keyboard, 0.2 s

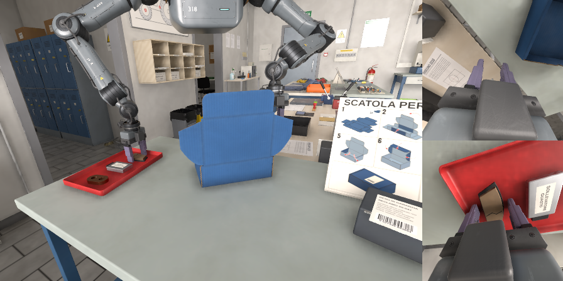R -340 359 810, 1 100 0, -46 0 -89, 66. L 253 236 808, 1 100 -9, -98 -1 -20, 40. Base. Camera 377, -1 35 94, 100 4 0

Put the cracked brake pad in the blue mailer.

R> f1 x40
